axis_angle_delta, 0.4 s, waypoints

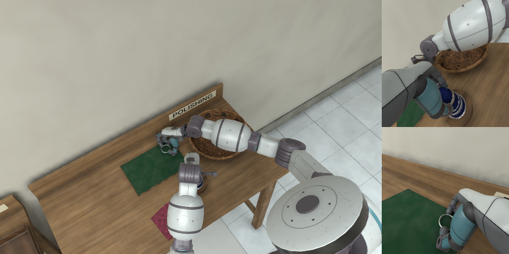R 883 -53 8, -6 43 -90, 99 16 0, 25, tips 25 26 134, 25 89 135, 9 54 84. L 639 -55 112, -1 -5 -100, -85 53 -2, 46, tips 21 -22 153, 29 -89 154, 5 -89 154. Base. Camera -5 421 1619, 46 -34 -82, -63 -78 -4

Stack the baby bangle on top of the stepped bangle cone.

right position: -0.1 -0.1 -0.2; rotation: -0.59 0.80 0.14 0.1; gripper: 1.0; thumb: -0.1 0.3 -0.2; index: 0.1 -0.6 -0.1; middle: 0.0 0.0 -0.4
left position: 0.0 -0.1 -0.7; gripper: 3.1; thumb: 0.4 -3.9 -1.0; index: 0.1 2.5 -0.7; middle: 0.1 1.4 -0.5
base: 0.0 0.0 0.0
